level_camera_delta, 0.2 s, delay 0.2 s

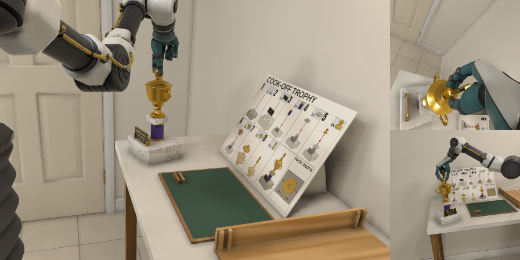R -96 221 1135, 0 100 0, 0 0 100, 18, tips 9 31 125, 29 61 125, 12 67 126, -10 42 62, -21 40 55. Base. Camera 498, 2 34 94, 100 -6 0

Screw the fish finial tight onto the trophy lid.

R500500500500500500487t512517494i492495497m494487497r500500500l500500500 B500500500
